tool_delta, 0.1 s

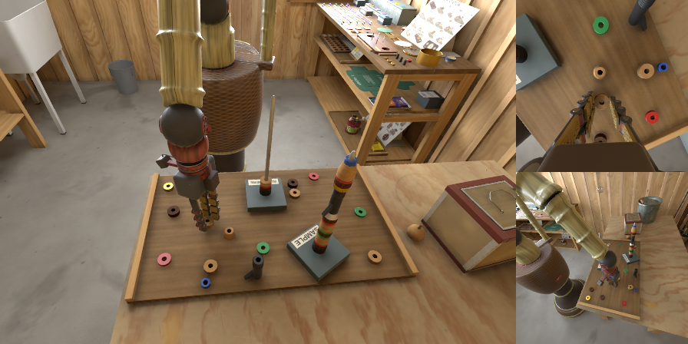R -106 569 419, 7 100 -2, -35 0 -94, 30. Camera 622, 3 69 72, 100 -4 0

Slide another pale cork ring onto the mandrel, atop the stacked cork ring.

R509489454500500500495
